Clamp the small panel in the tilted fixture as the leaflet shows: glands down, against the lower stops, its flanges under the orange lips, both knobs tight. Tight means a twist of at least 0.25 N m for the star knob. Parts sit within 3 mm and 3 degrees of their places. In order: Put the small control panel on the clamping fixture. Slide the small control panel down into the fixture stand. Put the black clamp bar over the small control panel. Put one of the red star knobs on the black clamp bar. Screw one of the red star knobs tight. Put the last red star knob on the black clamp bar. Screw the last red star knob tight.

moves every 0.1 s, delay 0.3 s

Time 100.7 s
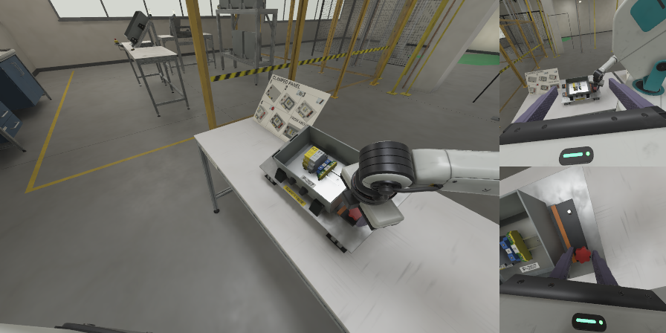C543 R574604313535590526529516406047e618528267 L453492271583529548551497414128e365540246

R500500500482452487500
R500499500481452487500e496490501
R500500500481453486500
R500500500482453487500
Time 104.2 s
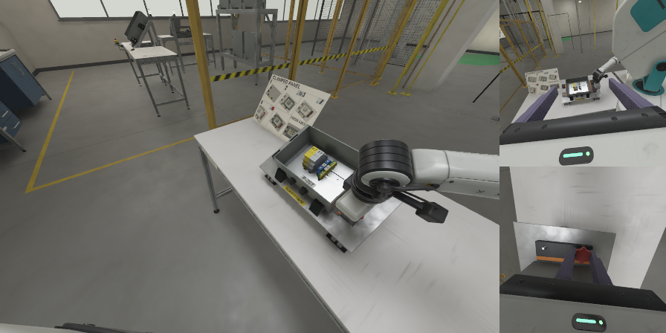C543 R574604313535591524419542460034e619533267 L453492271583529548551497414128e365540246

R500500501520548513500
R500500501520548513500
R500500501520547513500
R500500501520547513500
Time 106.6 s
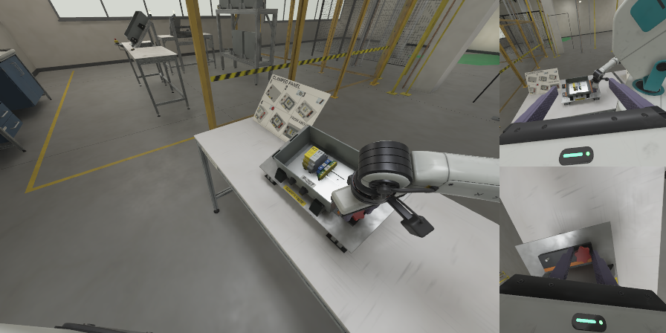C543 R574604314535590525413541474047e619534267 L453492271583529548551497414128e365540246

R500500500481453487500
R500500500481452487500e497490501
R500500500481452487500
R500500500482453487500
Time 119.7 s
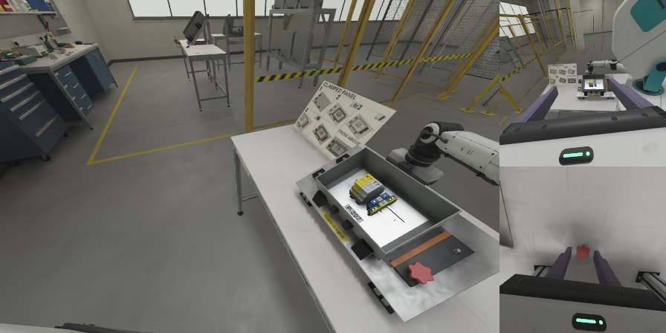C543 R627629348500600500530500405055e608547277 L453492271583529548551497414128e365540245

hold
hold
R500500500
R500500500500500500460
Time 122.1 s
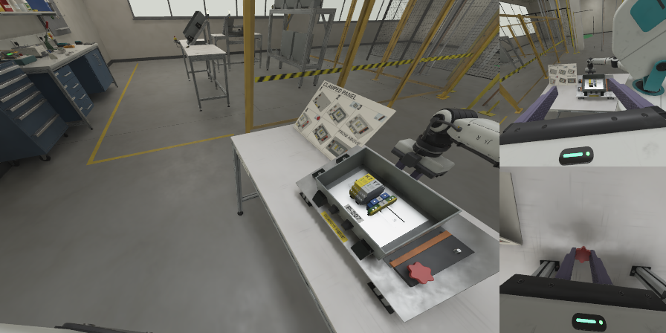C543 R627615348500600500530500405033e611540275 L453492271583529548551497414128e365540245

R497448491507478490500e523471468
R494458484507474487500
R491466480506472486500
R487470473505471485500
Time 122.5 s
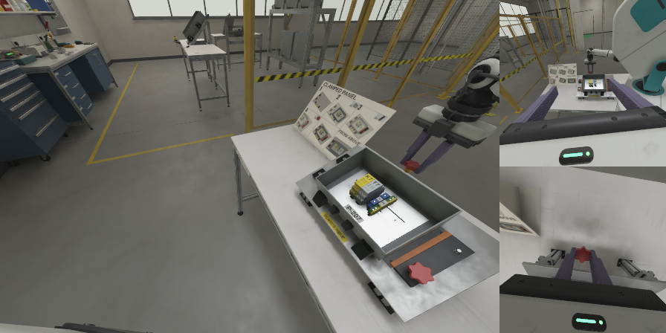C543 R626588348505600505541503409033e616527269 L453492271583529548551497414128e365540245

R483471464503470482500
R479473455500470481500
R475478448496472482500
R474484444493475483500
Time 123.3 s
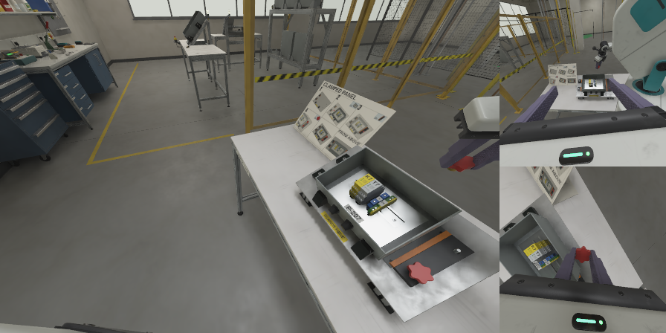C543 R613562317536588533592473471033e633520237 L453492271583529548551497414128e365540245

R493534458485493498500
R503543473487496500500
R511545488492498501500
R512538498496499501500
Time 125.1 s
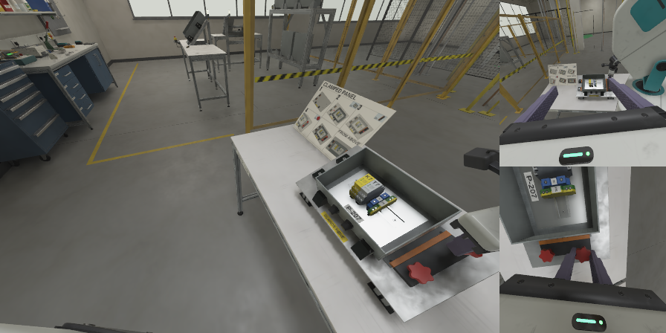C543 R610588285539591516591459507033e638531223 L453492271583529548551497414128e365540245

R502506501
R502505501
R502504501
R502503501
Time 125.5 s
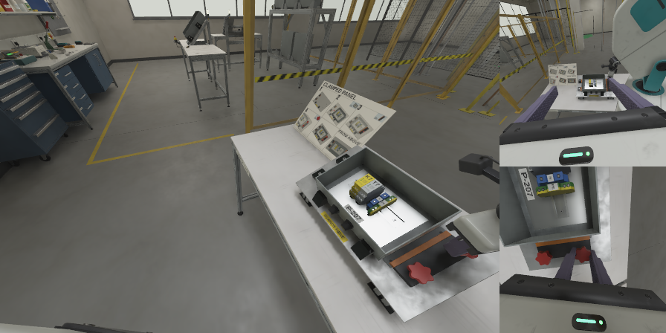C543 R611591286539591516591459507033e638532222 L453492271583529548551497414128e365540245

R501503502
hold
hold
hold
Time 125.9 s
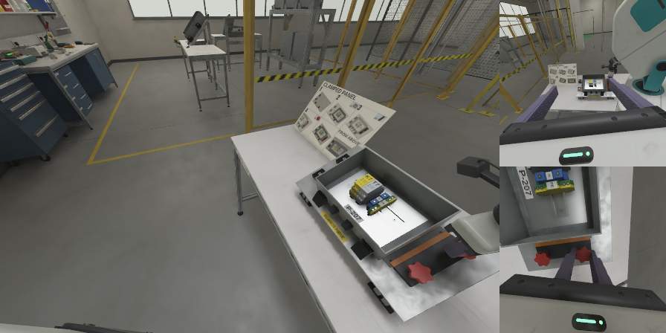C543 R612592286539591516591459507033e638533222 L453492271583529548551497414128e365540246

R501503502509520504500
R502503502518540507500
R501503502521547508500
R501503502521547508500e499498500
R501503502521547508500
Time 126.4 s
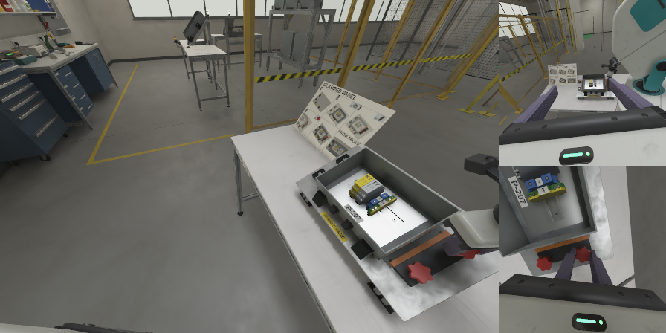C543 R612592286539591516592463485033e638533222 L453492271583529548551497414128e365540246

R501503502521548508500
R501503502521548508500
R501503502521548508500
R501503502521548508500
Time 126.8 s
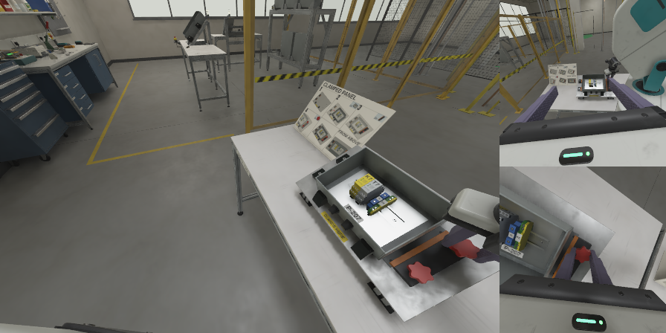C543 R612592286539591516559488420034e638533222 L453492271583529548551497414128e365540246

R501503502521548508500
R501503502521548508500
R501503502521548508500
R501503502521548508500e500499499
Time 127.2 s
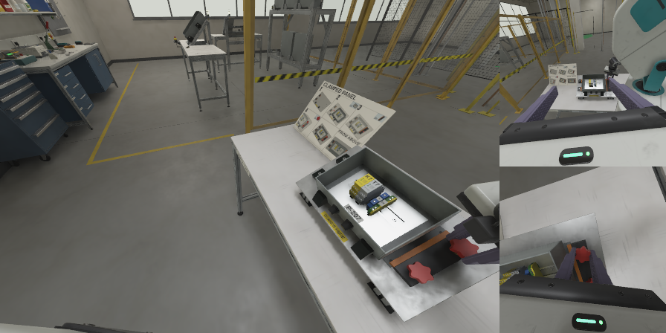C543 R612592286539591516500517401034e638533222 L453492271583529548551497414128e365540246

R501503502521548508500
R501503502521548508500
R501503502521548508500
R501503502521548508500
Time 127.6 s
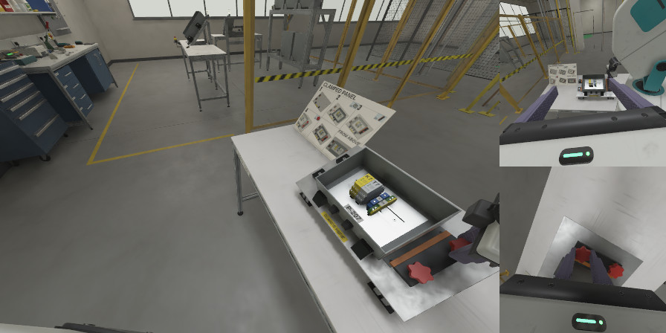C543 R612592286539591516429541443033e638534222 L453492271583529548551497414128e365540246

R501503502521548508500
R501503502521548508500e500499499
R502503502521548508500
R502503502521548508500
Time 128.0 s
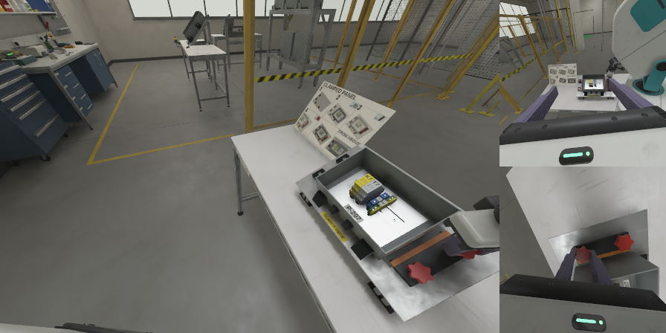C543 R612592286539591516408536518033e638534222 L453492271583529548551497414128e365540246

R502503502521548508500
R502503502521548508500
R502503502521548508500
R502503502521548508500
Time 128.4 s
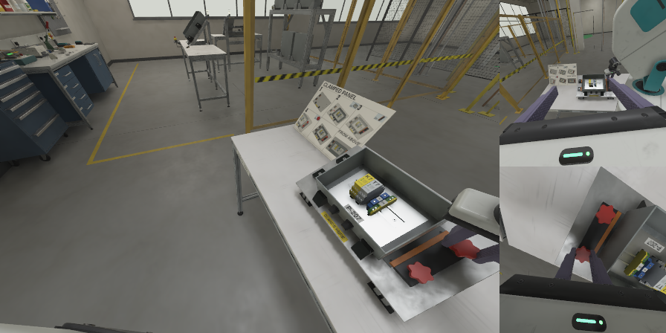C543 R612592286539591516443510581033e638534222 L453492271583529548551497414128e365540246

R502503502519545508513e499498500
R502503502512529505500
hold
hold
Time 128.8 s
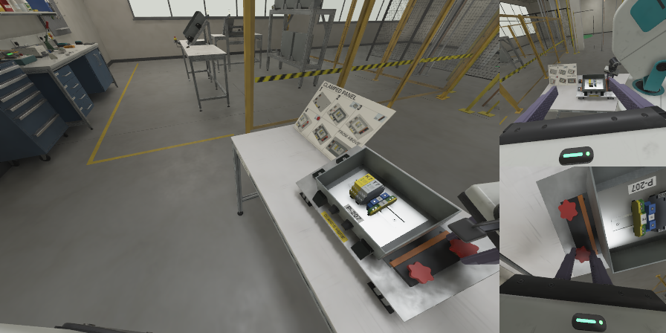C543 R612592286539591516511478597034e638535222 L453492271583529548551497414128e365540246

R500500500499497500500
R499500499492480497500
R499500500484462494500
R500500500480453492500
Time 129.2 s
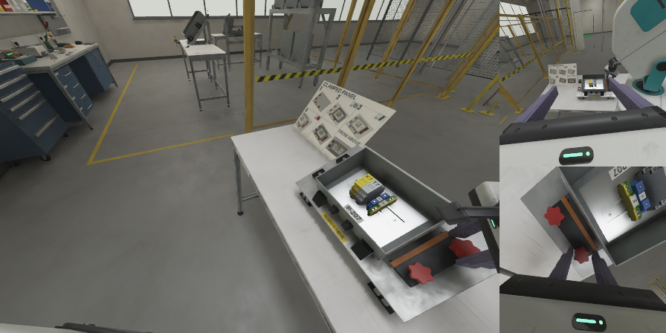C543 R612593287539591515527473592046e638534222 L453492271583529548551497414128e365540245

R500500500479452492500
R500500500479452492500
R500500500479452492500
R500500500480452492500
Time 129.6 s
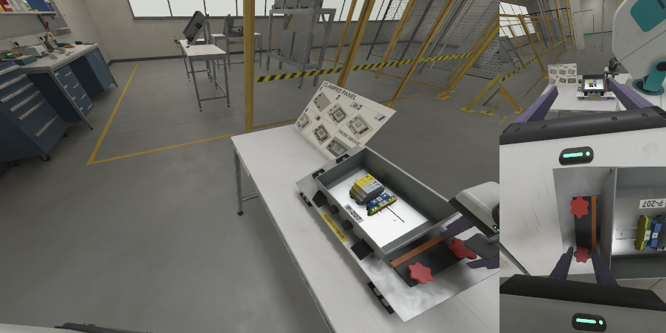C543 R612593286539591516470496595047e638534221 L453492271583529548551497414128e365540245

R500500500480452492500e499497498
R500500500479452492500
R500500500479452492500
R500501500479452492500
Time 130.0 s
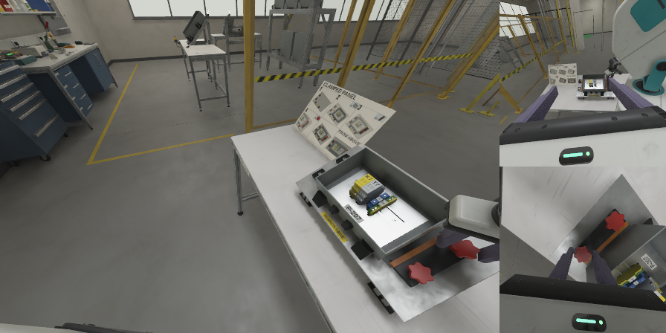C543 R612593286539591516417527548047e638535222 L453492271583529548551497414128e365540245

R500500500480452492500
R500500500479452492500
R500500500479452492500
R500500500479452492500
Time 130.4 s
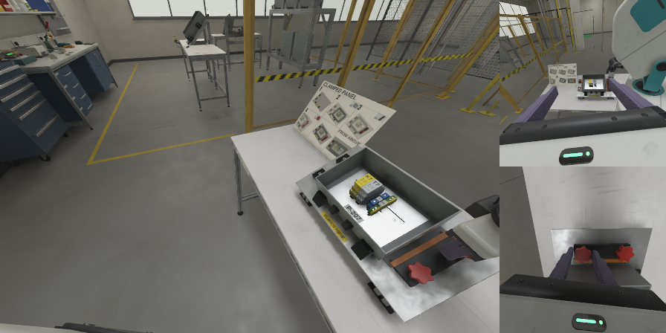C543 R612593287539591516414542471047e638534222 L453492271583529548551497414128e365540245

R500500500479452492500e500497499
R500500500479452492500
R500500500479452493500
R500500500479452493500
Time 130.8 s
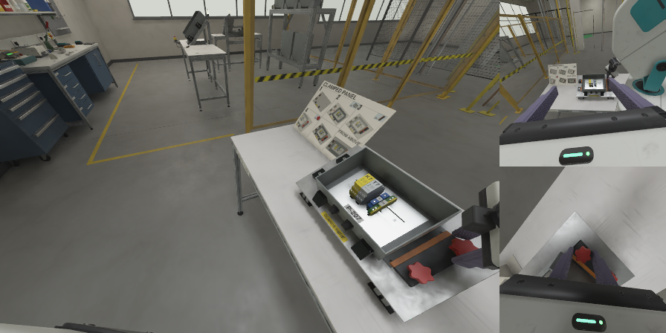C543 R612593286539591516464531412047e638534222 L453492271583529548551497414128e365540245

R500500500480452492500
R500500500480453492500
R500500500479453492500
R500500500479452492500e499497501
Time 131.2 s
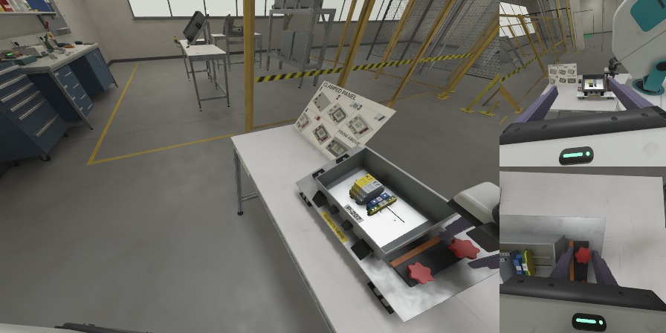C543 R612593287538591516536501407047e638534221 L453492271583529548551497414128e365540245

R500500500479452492500
R500500500480452492500
R500500500481455492460
R500500500488471495460
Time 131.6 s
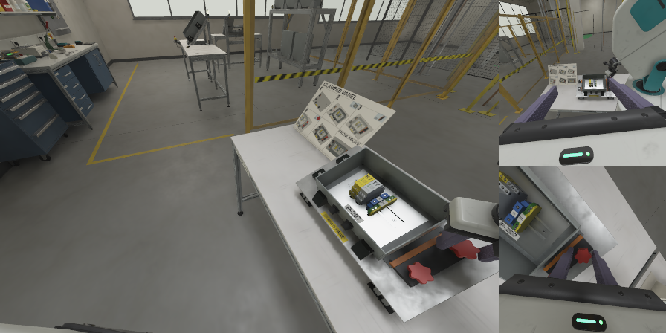C543 R612593287538591516586471458047e638533221 L453492271583529548551497414128e365540245

R500500500495489498460
R500500500499498499460
R500500500500500500490
R500500500500501500490
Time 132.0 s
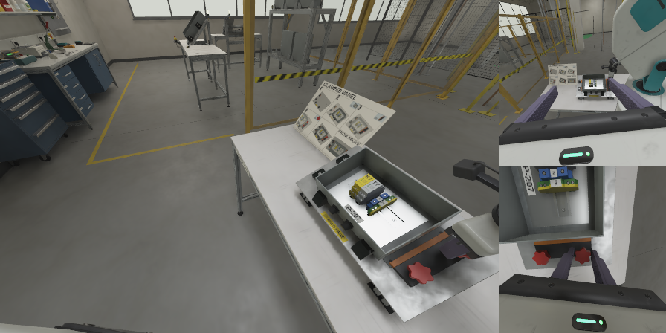C543 R612593287539591516590459515035e638533221 L453492271583529548551497414128e365540245

R500500500500501500490
hold
hold
hold
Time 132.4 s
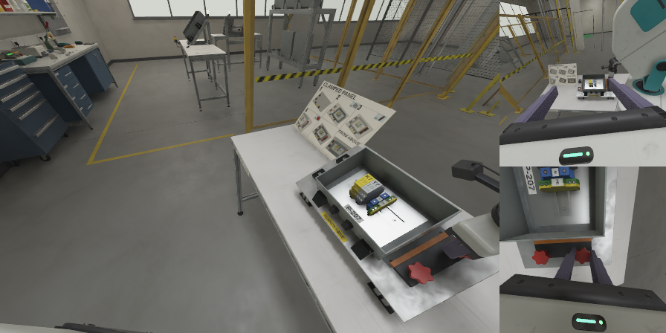C543 R612593287539591516590459515034e638533221 L453492271583529548551497414128e365540245

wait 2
R500500500509520503500
R500500500517541506500
R500500500520548508500
R500501500521548508500e499497499
R500501500521548508500
R499501500520548508500
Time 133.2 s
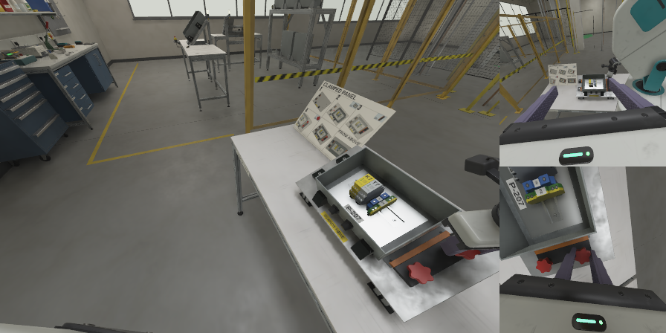C543 R612593287539591516592464482034e638534222 L453492271583529548551497414128e365540245

R499501500521548508500
R499501501521548508500
R499501501520548508500
R499501501521548508500
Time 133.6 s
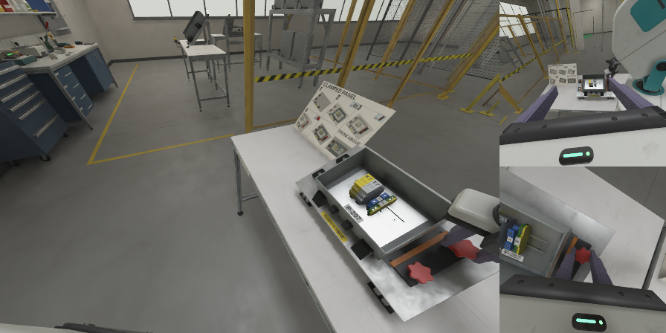C543 R613593287539591516556490418034e638533221 L453492271583529548551497414128e365540246

R499501501521549509500
R499501502521548509500
R499501502521548508500
R499501502521548508500e500497500
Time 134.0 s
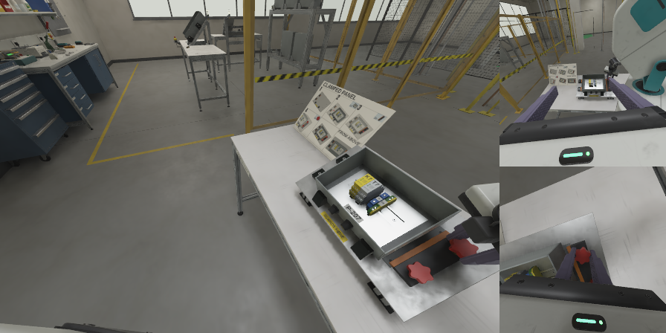C543 R613593286539591516486523404034e638534221 L453492271583529548551497414128e365540246

R499500503521548509500
R499500503521548508500
R499500503521548508500
R500500503521548508500
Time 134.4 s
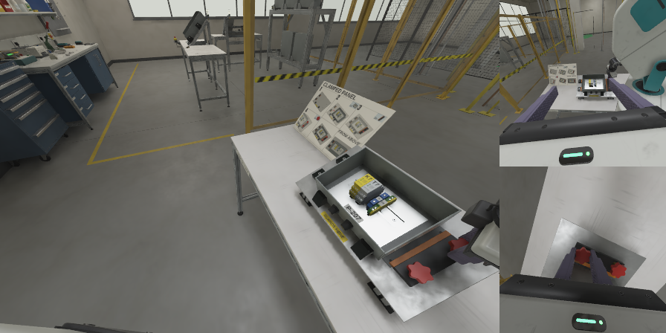C543 R613593286539591516425542449034e638534221 L453492271583529548551497414128e365540246

R500500503521548508500
R500500503522549508500
R501500503522549508500
R501500503521548508500
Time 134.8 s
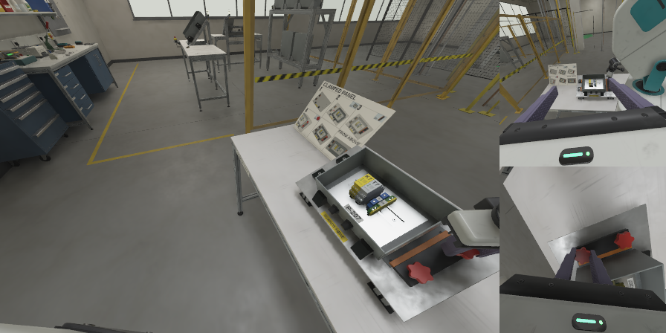C543 R612594286539591515410535525034e638534222 L453492271583529548551497414128e365540246

R501500503521548508500e499497500
R501500502521548508500
R501499502521548508500
R501499502520545507513
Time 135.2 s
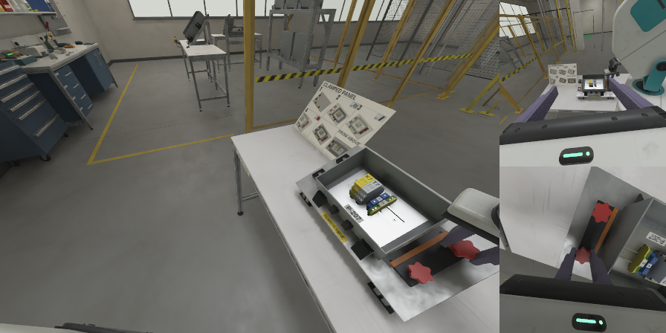C543 R612594286539591516450506587034e638535222 L453492271583529548551497414128e365540246

R501499501512529504500
R501499501504510502500
hold
R501500501500500500500
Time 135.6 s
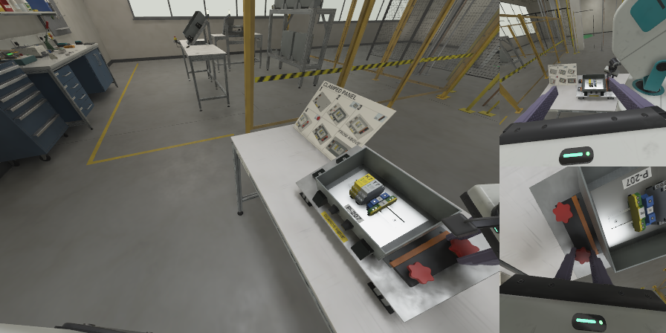C543 R612594286539591516520475595034e638534221 L453492271583529548551497414128e365540245

hold
R500500500498496499500
R500500500491479497500
R500500500483462494500
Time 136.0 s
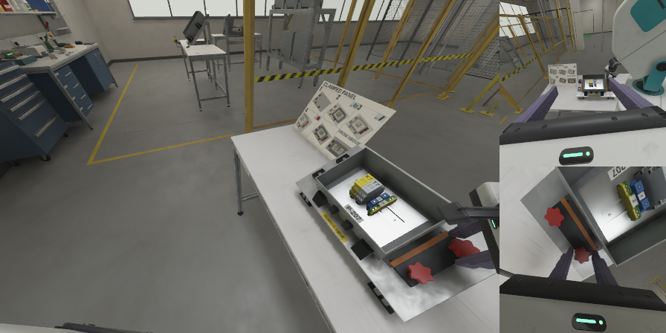C543 R612593287539591516529472591047e638534221 L453492271583529548551497414128e365540245

R500500499480454492500
R500500500480452492500
R500500500479452492500
R500500500479452492500e499496500
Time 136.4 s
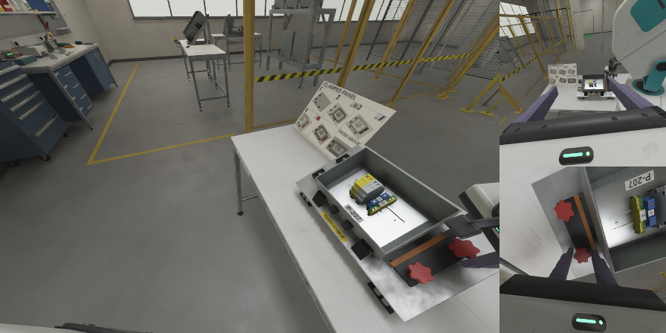C543 R612593287539591516498484599047e638535222 L453492271583529548551497414128e365540245

R500500500480452492500
R500500500480452492500
R500501500479452492500
R500500500479452492500
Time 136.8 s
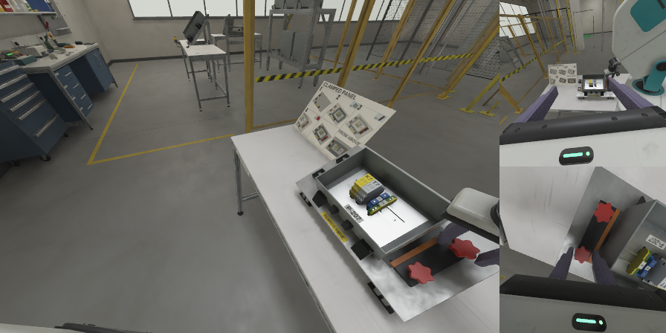C543 R612593286539591515433517572047e638534222 L453492271583529548551497414128e365540245

R500499500479452492500
R500500500479452492500
R500500500479452492500
R500500500480452492500
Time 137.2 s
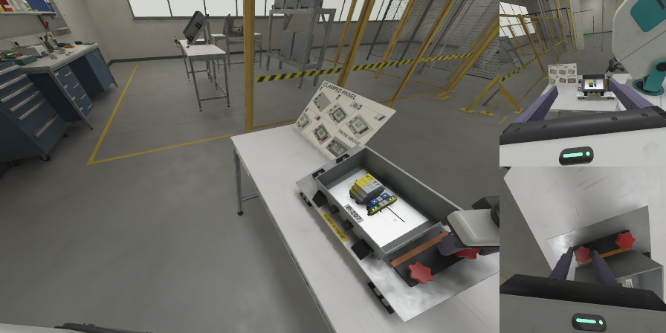C543 R612593287539591516408539501047e638534222 L453492271583529548551497414128e365540245

R500500500480452493500e499497497
R500500500479452492500
R500500500479452492500
R500500500479452492500
